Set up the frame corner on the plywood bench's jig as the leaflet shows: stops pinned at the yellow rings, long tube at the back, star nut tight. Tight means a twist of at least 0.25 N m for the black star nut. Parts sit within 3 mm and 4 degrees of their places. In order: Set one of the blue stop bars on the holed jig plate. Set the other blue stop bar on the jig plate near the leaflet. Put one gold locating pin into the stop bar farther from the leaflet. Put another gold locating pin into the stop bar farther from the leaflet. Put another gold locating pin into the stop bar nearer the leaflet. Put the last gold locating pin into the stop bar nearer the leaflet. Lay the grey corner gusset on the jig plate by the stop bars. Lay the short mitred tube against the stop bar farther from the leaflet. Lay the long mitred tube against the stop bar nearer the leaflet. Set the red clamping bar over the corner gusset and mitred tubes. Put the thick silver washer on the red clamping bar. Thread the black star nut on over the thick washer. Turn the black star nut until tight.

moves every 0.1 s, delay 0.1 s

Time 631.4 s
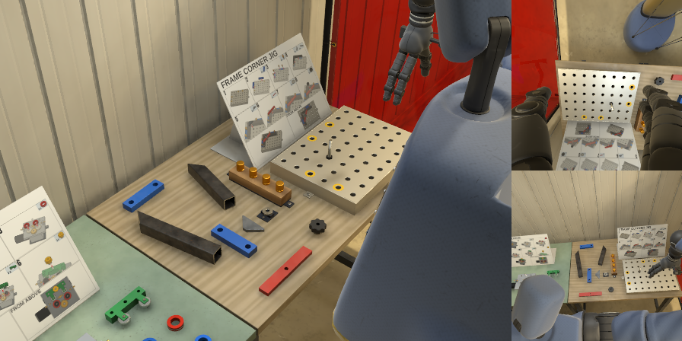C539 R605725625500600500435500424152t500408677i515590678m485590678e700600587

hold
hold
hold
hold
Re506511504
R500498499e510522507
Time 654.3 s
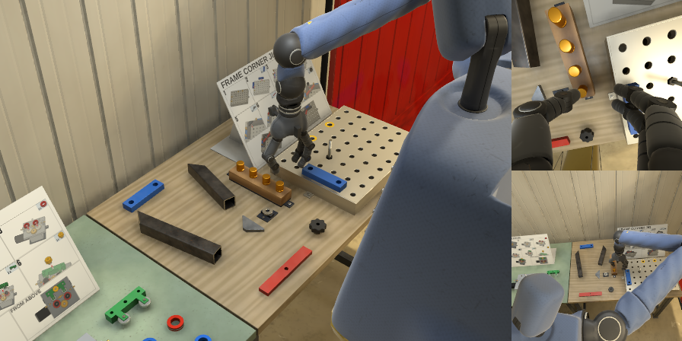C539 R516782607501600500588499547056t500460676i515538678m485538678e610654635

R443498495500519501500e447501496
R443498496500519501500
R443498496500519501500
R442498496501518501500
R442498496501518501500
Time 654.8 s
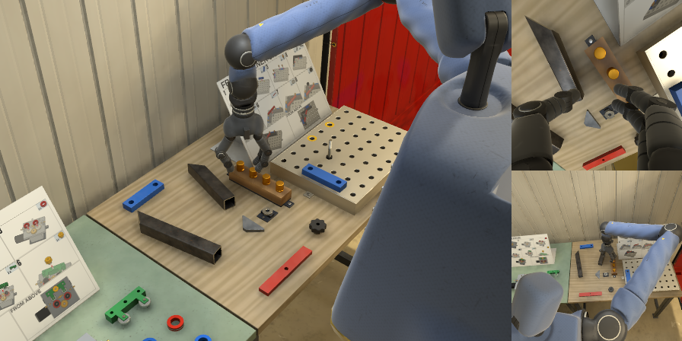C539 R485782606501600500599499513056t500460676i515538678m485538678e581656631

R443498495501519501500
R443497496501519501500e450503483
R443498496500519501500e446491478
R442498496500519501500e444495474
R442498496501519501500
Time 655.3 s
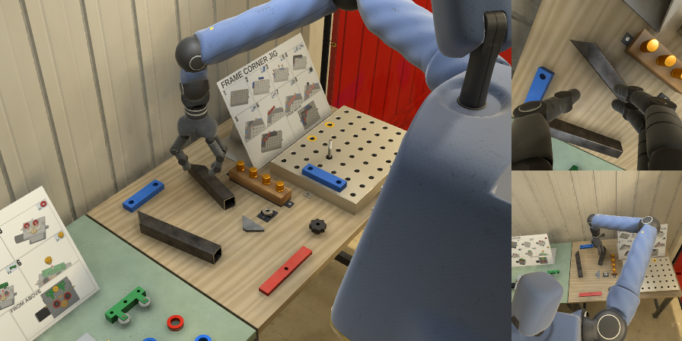C539 R453782605501600499597499477056t500460676i515538678m485538678e552655621

R443499496501518501500
R444506496501518501500
R447512496501517501500
R455518497501515501500
R464520497501512501500
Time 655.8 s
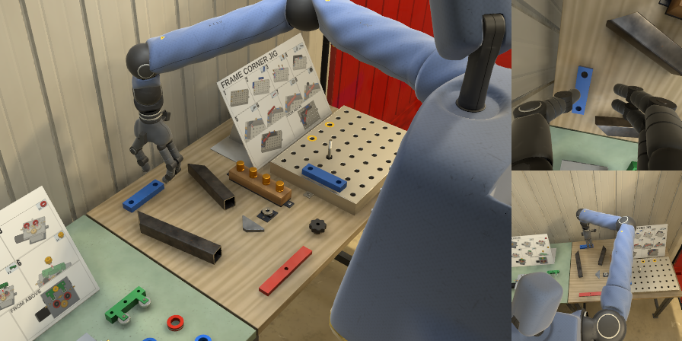C539 R424787604501600499585499447056t500460676i515538678m485538678e527664605

R476517498501508501500
R486511499501504501500
R495504500501502501500
hold
hold
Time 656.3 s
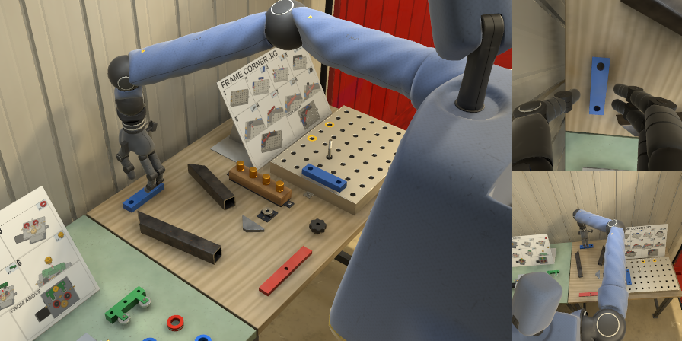C539 R417793603500600499580499440056t500460676i515538678m485538678e520669599

hold
hold
R501501497501500500500
R501503496
R501508496
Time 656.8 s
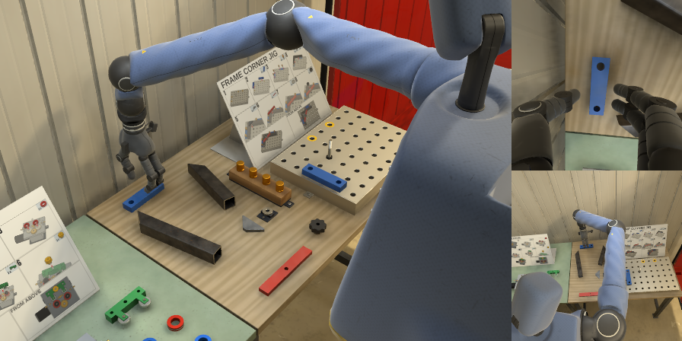C539 R417794603500600500580500440056t500460676i515538678m485538678e520670599

R501512496500501500500
R501516496
R501517497
R500515498
R500512499
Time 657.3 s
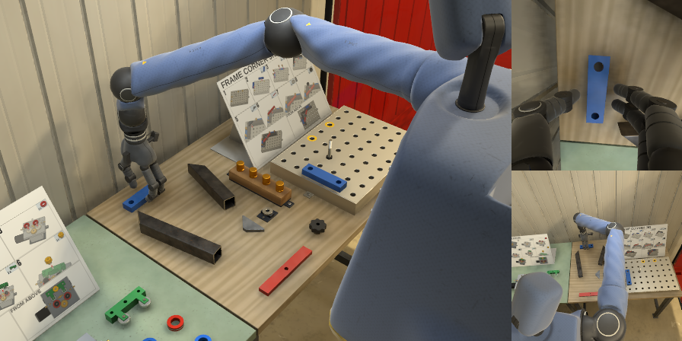C539 R417802602500600500580500439056t500460676i515538678m485538678e519674598

R501507499
R501503499
hold
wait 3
Rt500503500i500496500m500496500
Rt500511500i500488500m500488500
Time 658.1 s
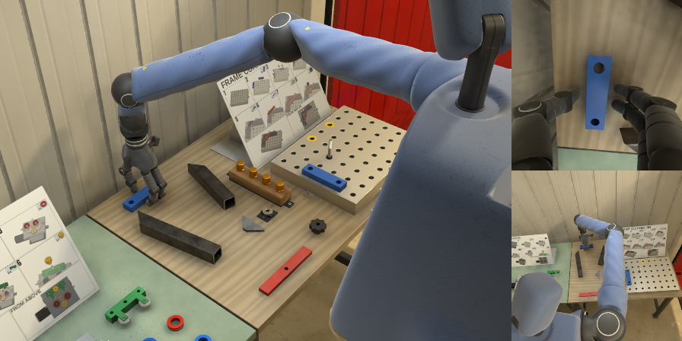C539 R417805602500600500580500440056t500460676i515538678m485538678e519677597

hold
Rt500511500i500488500m500488500
Rt500502500i500498500m500498500
Rt500509497i500493497m500493497
Rt500519492i500485494m500485494
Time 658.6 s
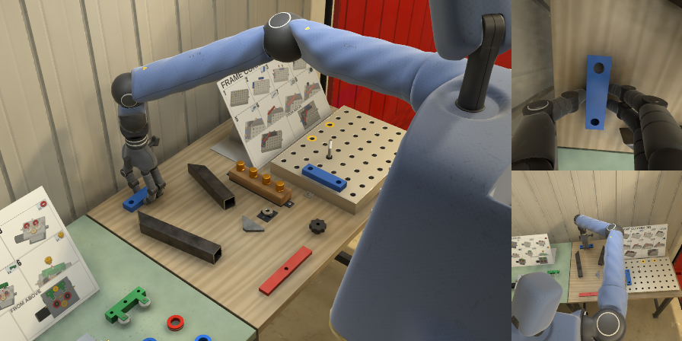C539 R418805602500600500580500440033t500471676i515527679m485527678e519677597

Rt500526489i500479492m500479492
hold
R501493499t500525490i500479493m500479493
R504487499
R512476500
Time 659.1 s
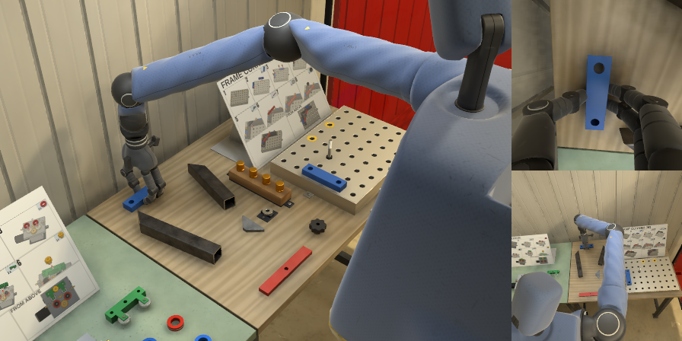C539 R418805602500600500580500440030t500473675i515526677m485526677e519677597

R521466501i500479493e517479518
R533456505
R542452507
R550453510500501499500
R555457511e548471530
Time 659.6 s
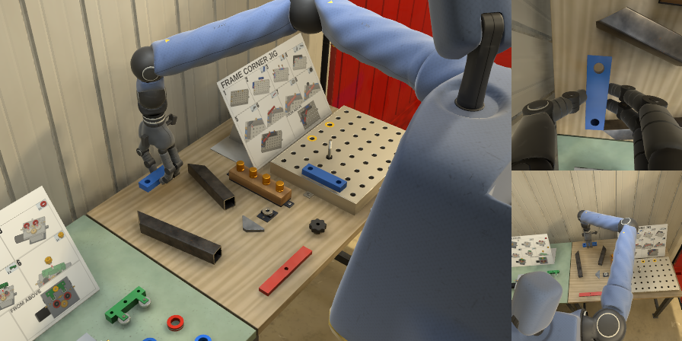C539 R436783606500600501579501439030t500473675i515526677m485526677e539661614

R556465514e547464525
R556474515e547470522
R555484516e548487521
R555491518499501499500e550495520
R555497519e548499517
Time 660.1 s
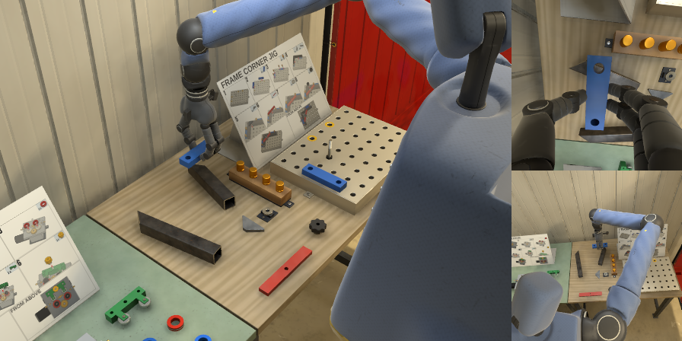C539 R463773613500600501579501439030t500473675i515526677m485526677e562650625

R553497521e549499515
R552496522e549501513
R551496523e549501511
R551497524e549501509
R550497525500501499500e548502507
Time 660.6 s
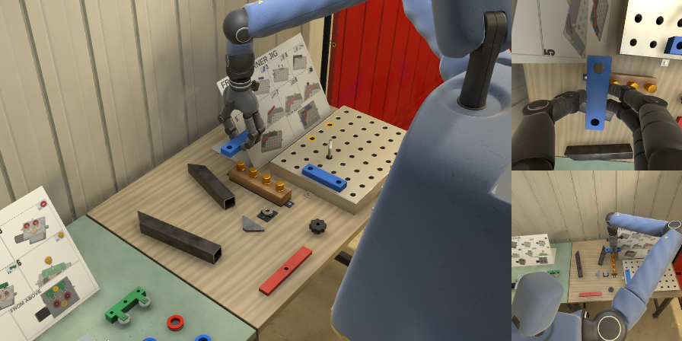C539 R494773627500600501579501438030t500473675i515526677m485526677e596649634

R549497527e548502505
R547496529e547502503
R547496529e545501501
R547496530500501500500e542500499
R546496532
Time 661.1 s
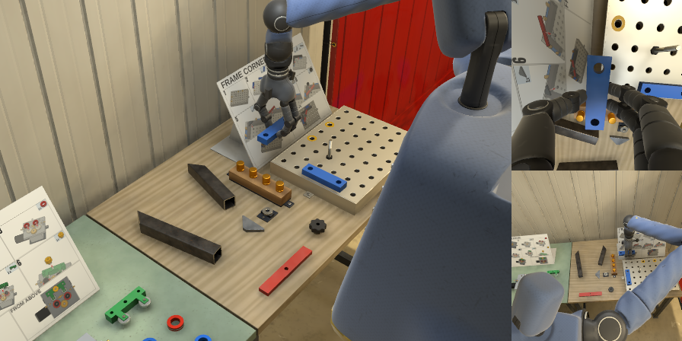C539 R520773643500600500578500437030t500473675i515526677m485526677e622649635

R545496534
R545501535
R543505535e531506496
R539513534501501499500e523508497
R533520531e516513498
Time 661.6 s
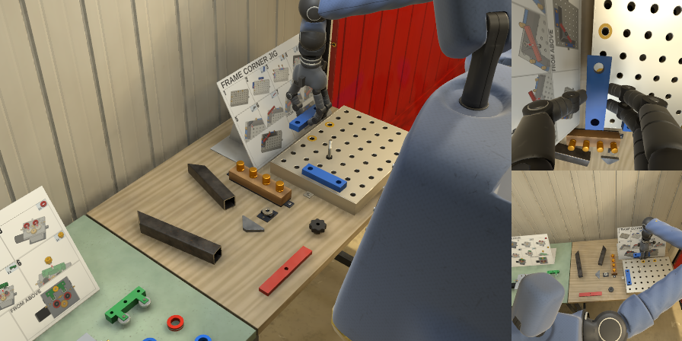C539 R542775660500600500577500437030t500473675i515526677m485526677e639651633

R526525524e511518499
R519525517e505515500
R511517509
R504508503
R501501499
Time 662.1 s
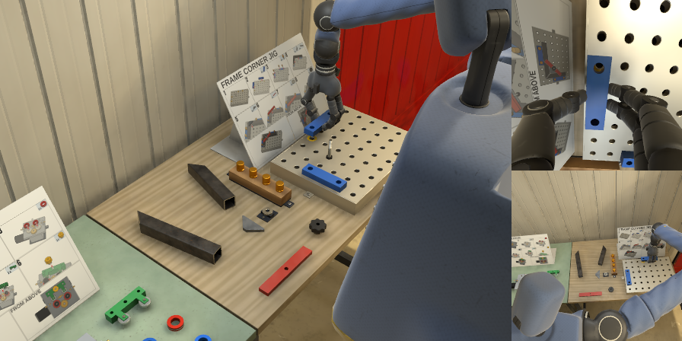C539 R553789671501600500577500436030t500473675i515526678m485526677e644658632

hold
hold
hold
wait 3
R499495498
hold
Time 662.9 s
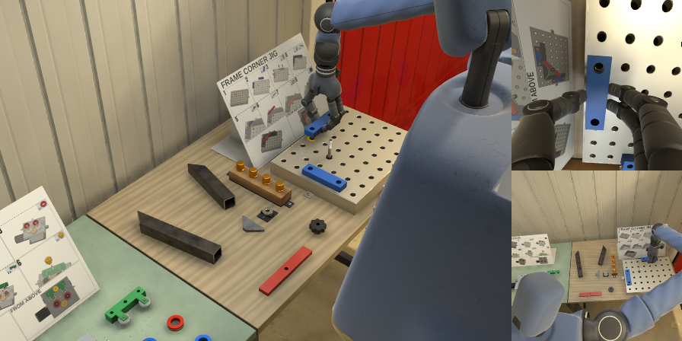C539 R553789671501600501577500436030t500473675i515526678m485526677e644658632

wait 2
R501497498
hold
R501498498499500500500
R501499498
R501501498
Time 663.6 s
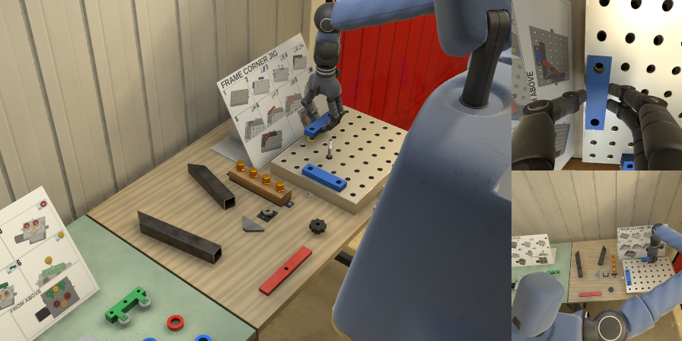C539 R553790671501600500577499436030t500473675i515526678m485526677e644658632

R501501499
R501501499
R500501498
R500501498
R500500499
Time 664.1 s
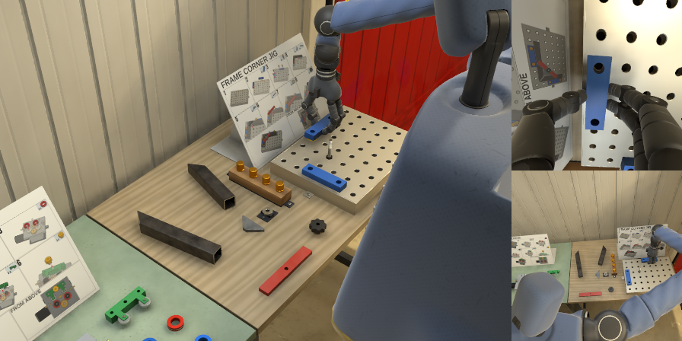C539 R554793671501600500577499436030t500473675i515526678m485526677e644659632

R500500499
R500499498
hold
hold
hold
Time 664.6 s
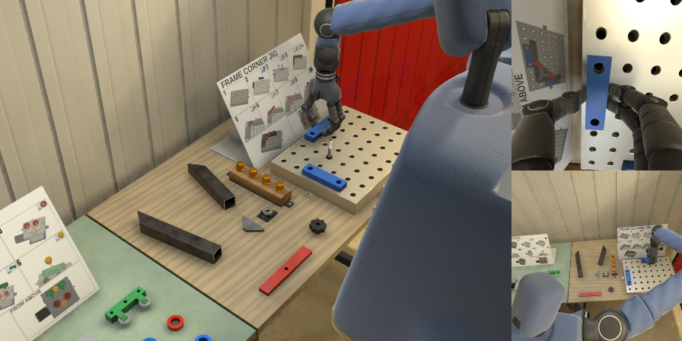C539 R554794671501600500577499436030t500473675i515526677m485526677e643660632

R500499499t500513496i500489497m500489497
R500498499t500501500i500499500m500499500
Rt500498500i500501500m500501500
R500497499t500498500i500503500m500503500
R500493498t500497500i500503500m500503500
R500488497500501500500t500493500i500507500m500507500
R498480493500502500500
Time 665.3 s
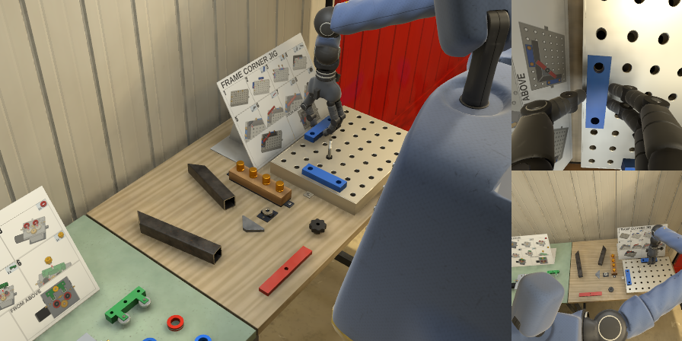C539 R553792671501600500577499436040t500468676i515530678m485530678e644659632

R495474487500504500500t500495501i500505500m500505500
R490473478500506500500
R486477470500509500500e497493500
R480484461500512500500e491495502
R477491454500514499500e485500503
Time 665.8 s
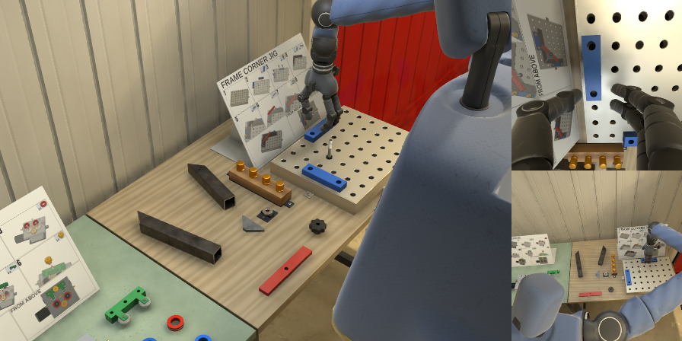C539 R548781661500600501569500427049t500463677i515535678m485535678e646656632

R476496450499515499500e481501504
R476500448499516500500e480504503
R474497448499516501500e478501504
R475499447499516500500e474504504
R474497448499516500500e471500504
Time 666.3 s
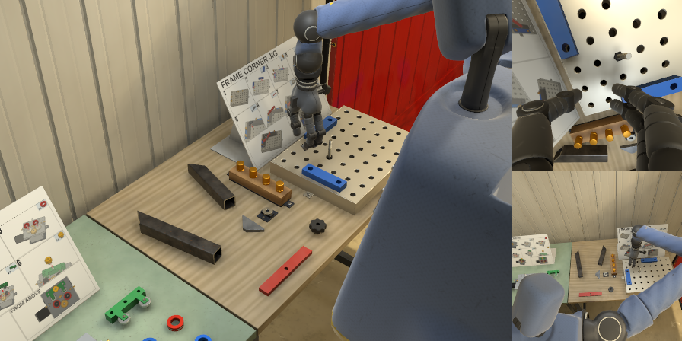C539 R533779631500600501542500409049t500463677i515535678m485535678e633655634

R475500448499516500500
R475498451499516500500
R478500453499515500500
R481502460500512500500
R485503468500509500500e477503501
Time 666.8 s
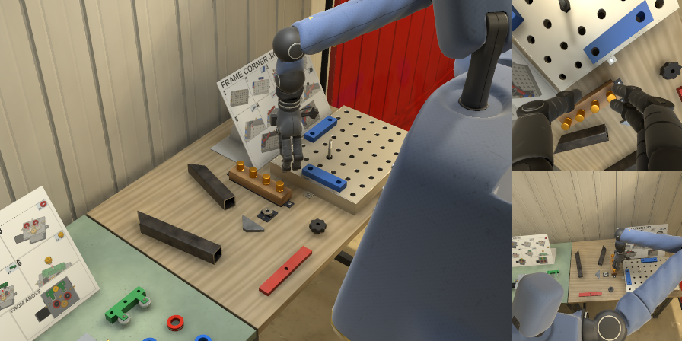C539 R521780608501600500518500402049t500463677i515535678m485535678e619657635

R490504478499506500500
R494503486499504501500
R497501492
hold
R500498499500500500500
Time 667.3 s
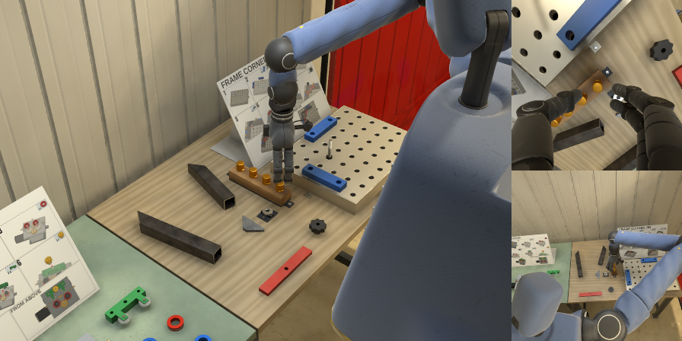C539 R517782600500600500509500400049t500463677i515535678m485535678e611659635

hold
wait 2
R500501499t500505500i500495500m500495500
R501504499
R501508499t500505500i500495500m500495500
R501512500m500498500
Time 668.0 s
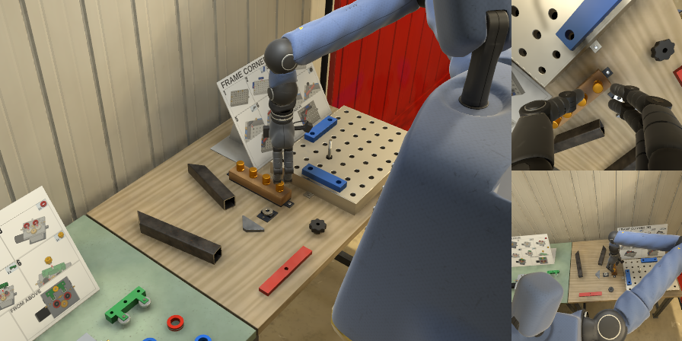C539 R517784601501600500509500400040t500468677i515531678m485531678e610660635

R500517500t500510497i500492498m500492498
R500518499500500500500t500504499i500497499m500498499
R501516499t500509498i500493499m500493499
R501513499t500496501i500503501m500502501e500507500
R500507499e500503500
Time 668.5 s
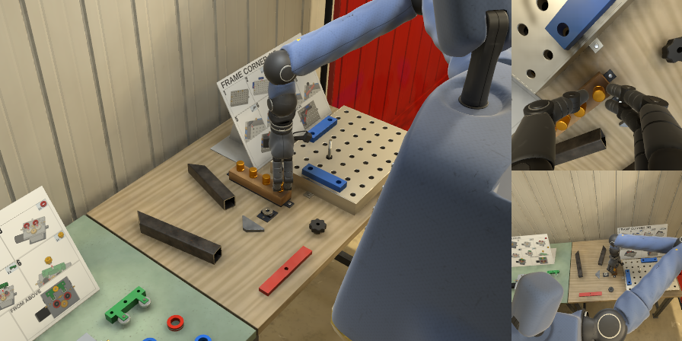C539 R517793601501600500509500400026t500476675i515525677m485525677e609664635

R500503498t500494502i500504501m500504501
hold
hold
hold
Rt500509500i500492500m500492500
Rt500512500i500488500m500489500
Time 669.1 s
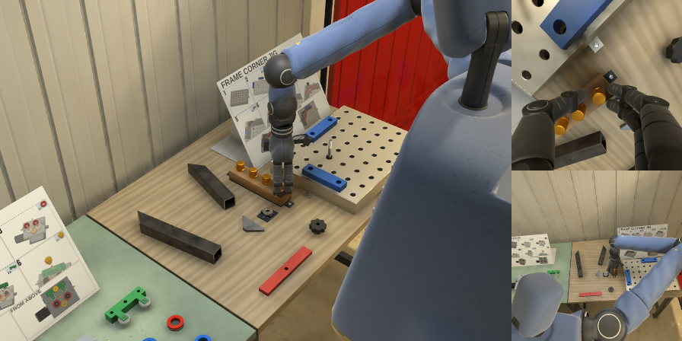C539 R517795601501600500509500400033t500472677i515527678m485527678e609665635

Rt500512500i500488500m500488500
Rt500502500i500499500m500499500
Rt500505498i500497499m500497499
Rt500509496i500494497m500494497
Rt500511495i500492497m500491497
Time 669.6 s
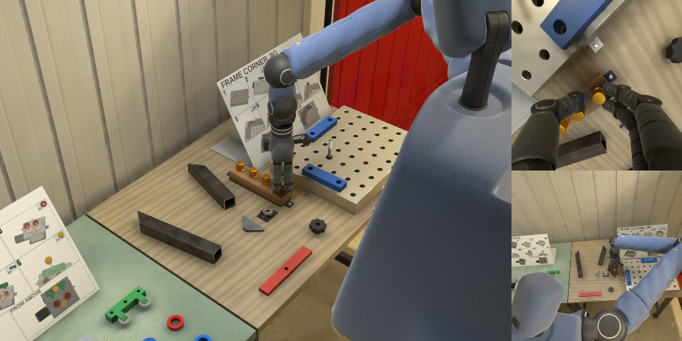C539 R517795601501600500509500400014t500482676i515518678m485519678e609665635

hold
R500496499t500509497i500493498m500491497
R500491499
R501483499
R501474498
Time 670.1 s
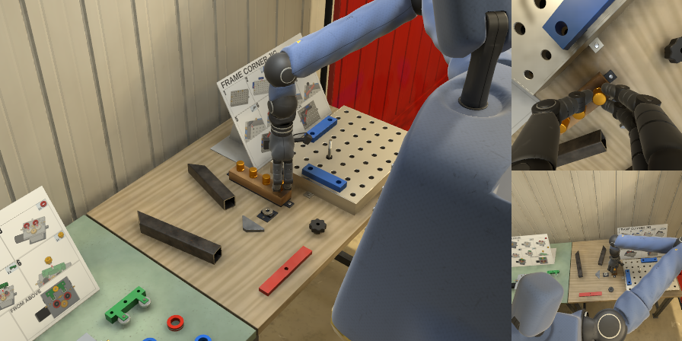C539 R517792601501600500509500400012t500483676i515517677m485519677e610663635

R506465498
R515461499e522481500
R525464499e531482499
R536471499499500499500e541489498
R545481500498500499500e549488496
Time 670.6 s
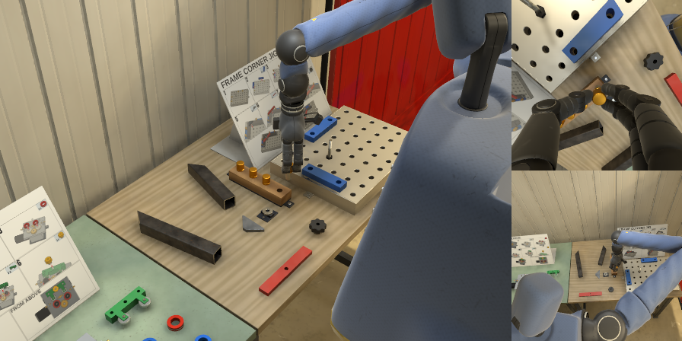C539 R525776601500600500509500400012t500483676i515517677m485518677e619656635

R553491501498500499500e554489493
R554498500498500499500e556496491
R550502499
R541506499499500499500
R531511499499500499500
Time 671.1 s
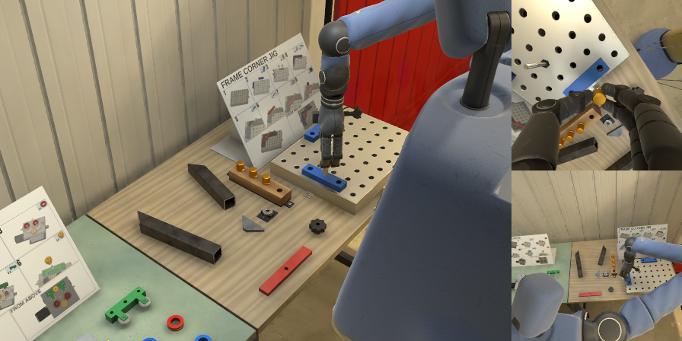C539 R554774601500600497509497400012t500483676i515517677m485518677e651654630

R519512499
R510509499
R504505498
hold
R500499499
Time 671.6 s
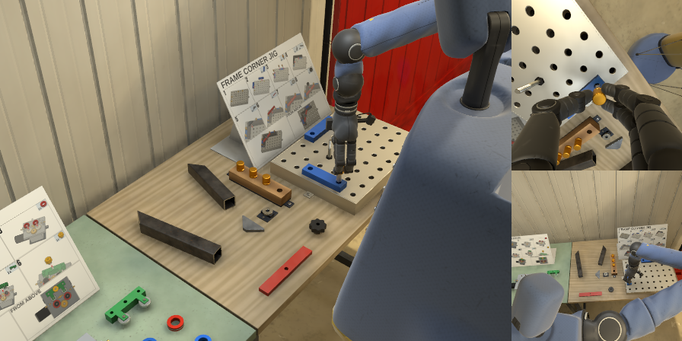C539 R560779601501600496509496400012t500483676i515517677m485518677e656657629

hold
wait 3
R500499499
R500501499499500500500
R500503499
R500504500
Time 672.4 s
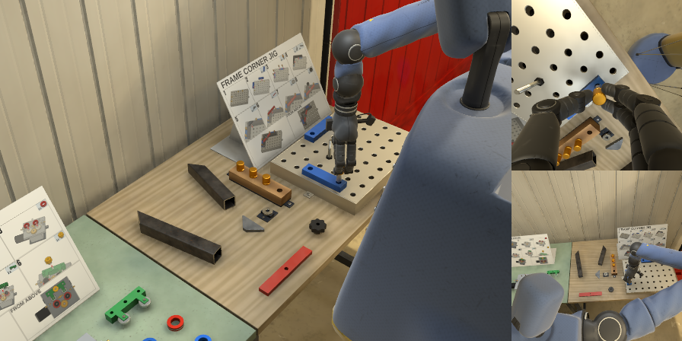C539 R560780602501600495509495401012t500483676i515517677m485518677e656658629

R500503499
R500503498
R500504498
R500504499
R500503498
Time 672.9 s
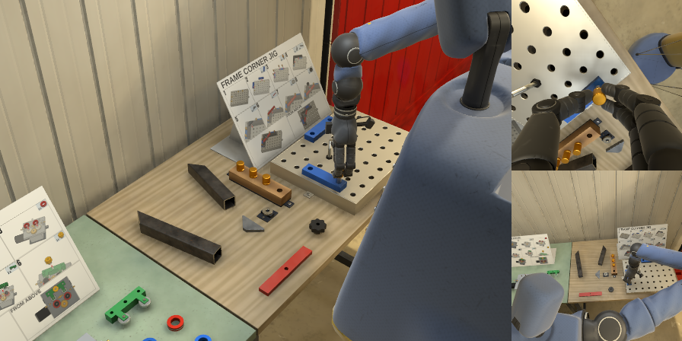C539 R560783602501600495509495401012t500483676i515517677m485518677e656659629

R500503498
R500504498
R500504499
R500503499
R500503499
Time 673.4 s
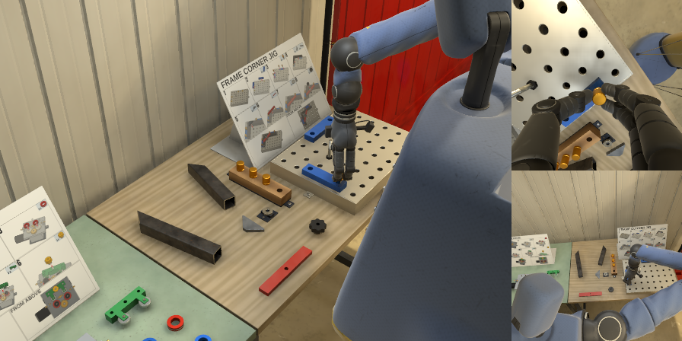C539 R560786602501600495509495401012t500483676i515517677m485518677e655660629

R500504498
R501503498
R500502499
R500501499
hold
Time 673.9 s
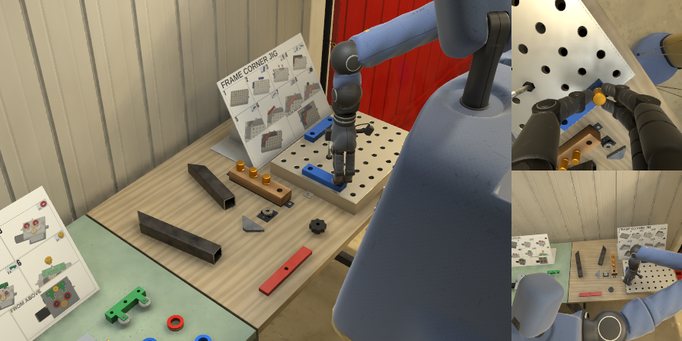C539 R560788602501600495509495401012t500483676i515517677m485519677e655661630

hold
R500499499t500504498i500497499m500495498
R500498499t500499500i500499500m500499500
Rt500498500i500502500m500502500
R500497498t500498500i500503500m500503500
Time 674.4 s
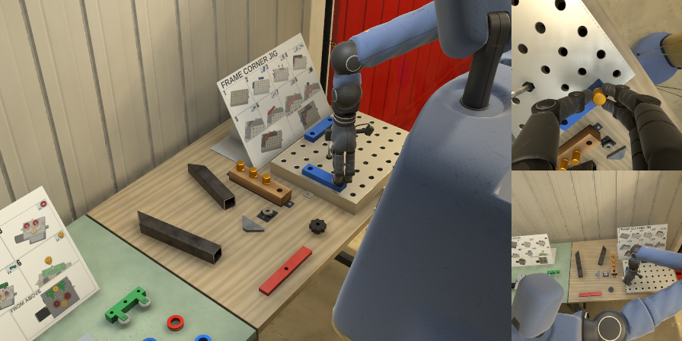C539 R560788602501600495509495401014t500482676i515517678m485520678e655661630

R500493498t500497500i500504500m500504500e502495499
R499489499t500491500i500509500m500508500
R495484499t500490500i500509500m500508500
R489479500m500505500
R479479501501500500500
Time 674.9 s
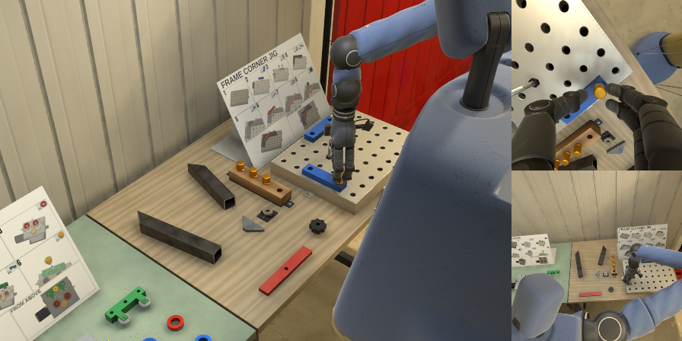C539 R557782602501600495509495401034t500471676i515527678m485529678e654657630

R469483502
R459489503501500499500
R452495505501500499500e449493509
R447498505e448493508
R446498505502500501500e449496505
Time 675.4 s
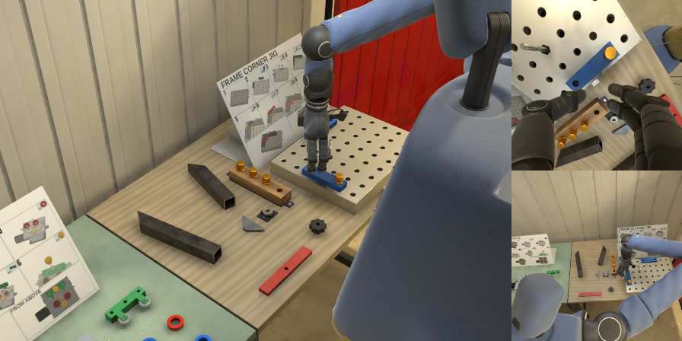C539 R535777605502600497509496400036t500470676i515529678m485529678e630653634

R448500505e452499503
R451503504502500501500e453500501
R458505503
R468508502
R479508502501500501500
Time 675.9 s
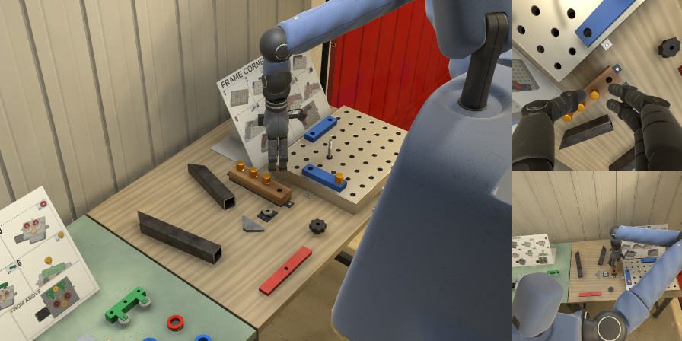C539 R512780608501600499509498400036t500470676i515529678m485529678e609652635

R487506501
hold
R499499498
hold
hold
